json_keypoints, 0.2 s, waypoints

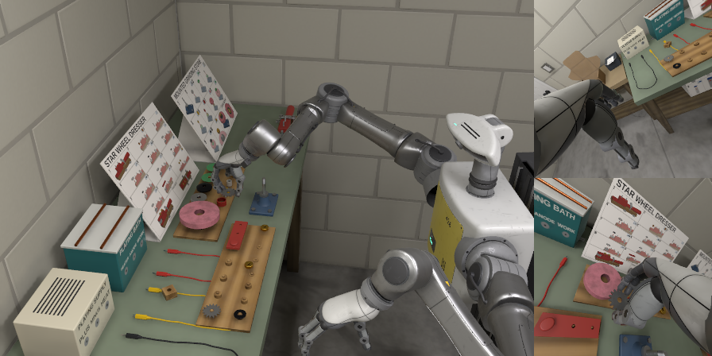R 703 -243 143, 1 0 -100, 87 -49 1, 40, tips 14 22 134, 26 79 136, 7 78 135, -11 47 61. L 462 402 201, 0 0 -100, -100 0 0, 104, tips 9 10 133, 25 -112 135, 7 -113 135, -11 -113 131. Base. Camera 610 1180 1083, -1 -85 -53, -100 2 0
{"right": {"points": [702.4, -242.4, 262.9, 677.0, -227.9, 142.7, 729.4, -257.7, 143.1], "thumb": [13.9, 22.4, 134.1], "index": [25.7, 79.5, 135.5], "middle": [6.7, 78.4, 135.2], "ring": [-10.8, 46.6, 60.5]}, "left": {"points": [461.8, 402.5, 321.4, 399.7, 402.2, 201.5, 523.4, 402.1, 201.2], "thumb": [8.8, 9.9, 133.1], "index": [24.9, -112.5, 134.8], "middle": [6.5, -112.5, 135.3], "ring": [-11.4, -113.3, 131.3]}, "base": [0.0, 0.0, 0.000]}

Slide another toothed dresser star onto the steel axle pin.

{"right": {"points": [695.2, -295.5, 263.5, 675.8, -285.5, 143.3, 715.9, -306.8, 143.7], "thumb": [14.0, 32.5, 132.7], "index": [25.4, 74.3, 134.1], "middle": [6.6, 73.9, 134.0], "ring": [-10.8, 46.7, 60.5]}, "left": {"points": [461.5, 402.4, 321.4, 399.5, 402.3, 201.4, 523.2, 402.2, 201.3]}, "base": [0.0, 0.1, 0.000]}
